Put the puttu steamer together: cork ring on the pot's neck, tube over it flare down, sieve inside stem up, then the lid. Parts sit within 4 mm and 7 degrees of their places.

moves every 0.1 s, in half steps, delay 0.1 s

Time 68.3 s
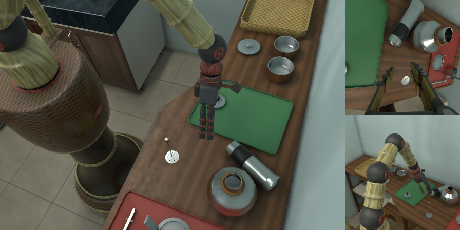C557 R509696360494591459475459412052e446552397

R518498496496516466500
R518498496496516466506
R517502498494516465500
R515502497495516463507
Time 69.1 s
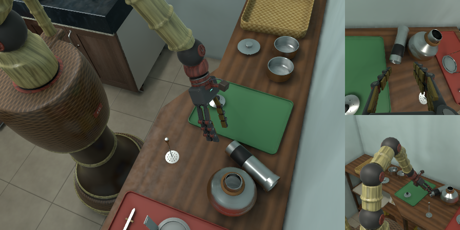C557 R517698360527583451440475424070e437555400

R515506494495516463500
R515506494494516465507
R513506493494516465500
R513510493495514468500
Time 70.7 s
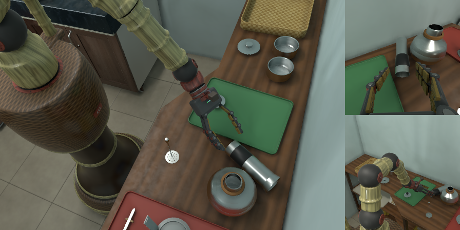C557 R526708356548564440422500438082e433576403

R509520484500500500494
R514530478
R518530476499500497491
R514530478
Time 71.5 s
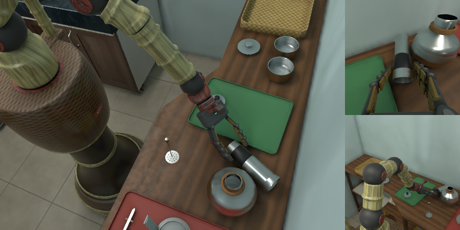C557 R531718350548564440422500438073e438587399

R500500496
hold
R496496500500500500477
hold
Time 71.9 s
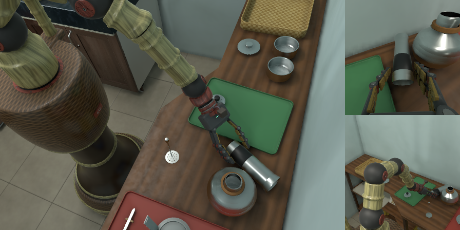C557 R532719348548564440422500438073e439589398

hold
hold
hold
hold
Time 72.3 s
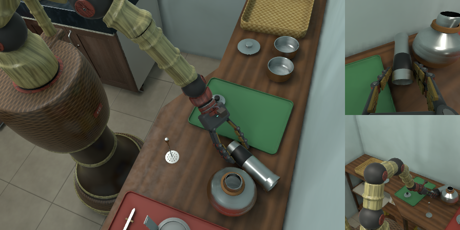C557 R532719349548564440422500438065e439589398

hold
hold
hold
hold
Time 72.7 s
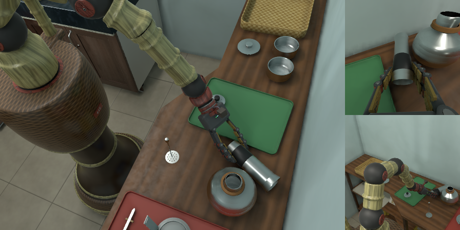C557 R532719349548564440422500438058e439589398

hold
hold
R497480501
R495464504500498500500
R496448507500488500500
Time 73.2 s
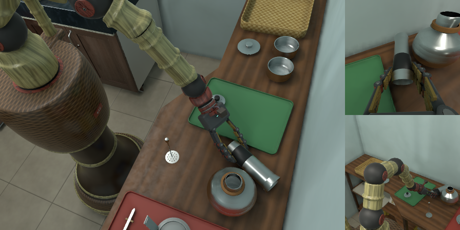C557 R532719349548564440422500438058e439588398

R491448511502478501500
R493448512503470504500
R494452515502466505500
R496454516501464507500
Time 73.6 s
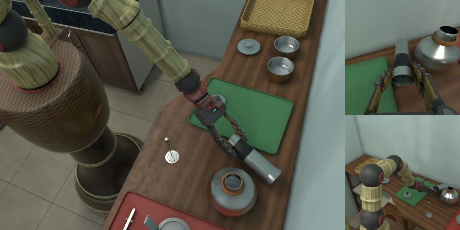C557 R531709351555566448432500427058e432578397

R495454518500464509500
R494452519500464512500
R494454522502466513500
R494454522501466514500
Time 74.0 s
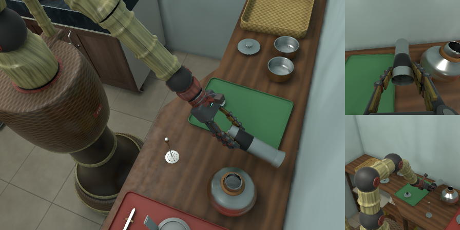C557 R530700355561570464453496412058e423570394

R496456523500466516500
R497456526499468518500
R499458527501470519500
R500460525501472519500
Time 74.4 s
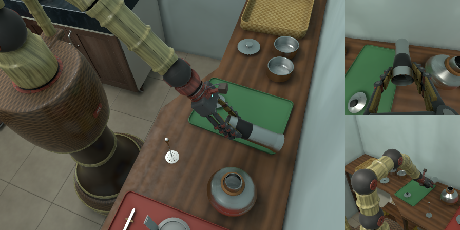C557 R529692361559578480476493403058e420560393

R501464523501474519500
R501468523499478518500
R501474523499482518500
R499478522499482518500e548464497
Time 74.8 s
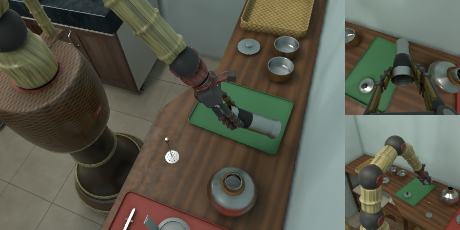C557 R530685366550586490496491400058e430545390

R500478525498482520500
R500472525496480523500
R500474528496480528500
R503476527495480529500
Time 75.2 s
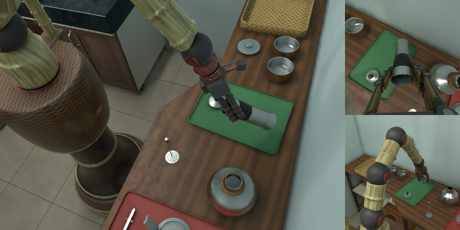C557 R530681371537593495511490401058e437538390

R506480526495480529500
R507482524494482531500
R507486524494484531500
R505488524491486532500
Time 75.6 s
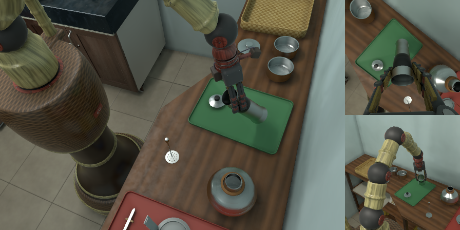C557 R530678376518598495525491404058e442540394

R503490523491486532500
R504492521491488532500
R505496519491488532500
R505498516489490533500
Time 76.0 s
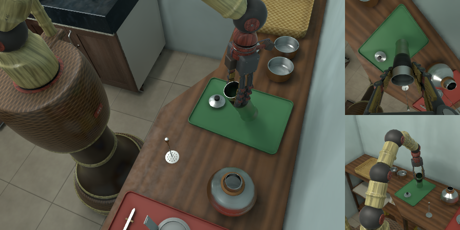C557 R532676381491599489538493408058e451549398

R503500515487490532500
R502502513487492532500
R501504510486492533500
R501506507486494533500
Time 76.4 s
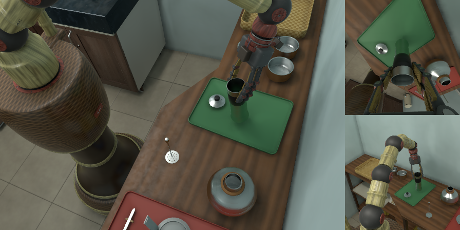C557 R534677384468593479545496411058e461564403

R501510507486494533500
R499512506488496530500
R497514505489496524500
R494518503492498514500
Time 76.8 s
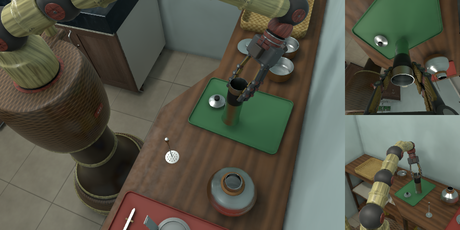C557 R535680386448580470549499413058e470588408

R493516501
R494508499
hold
hold
